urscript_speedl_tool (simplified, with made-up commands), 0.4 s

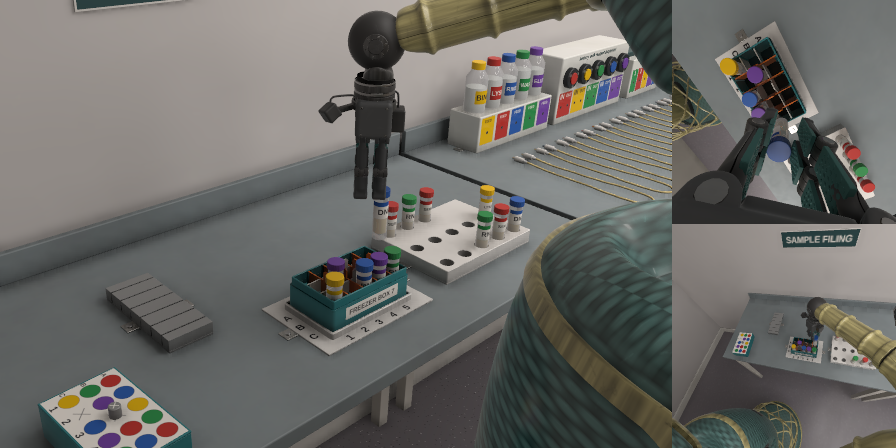R 67 462 1088, 0 100 -1, 4 1 100, 27. Base. Camera 669, 1 44 90, 100 -3 0

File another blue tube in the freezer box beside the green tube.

speedl(in_tool([-0.001, -0.001, 0.071, 0.00, 0.00, 0.00]), a=5)
rq_move(206)
set_base([0.000, 0.000, 0.000])
